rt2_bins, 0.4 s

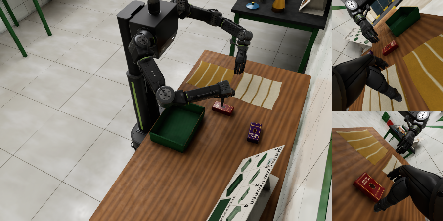R 533 -102 929, 0 0 -100, 2 100 0, 77, tips 12 -6 105, 18 84 106, 4 84 106, -10 84 102, -23 81 89. L 508 186 927, 0 0 -100, -18 98 0, 77, tips 13 6 105, 18 -84 106, 4 -84 106, -11 -85 102, -23 -84 88. Base. Camera 803 -1165 2075, -35 56 -75, 88 47 -7

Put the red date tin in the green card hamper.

0 128 128 128 128 128 128 11 128 128 128 128 128 128 128 128 128 128 128 128 128 128 128 128 128 128 128 128 128 9 128 128 128 128 128 128 128 128 128 128 128 128 128 128 128 146 161 130
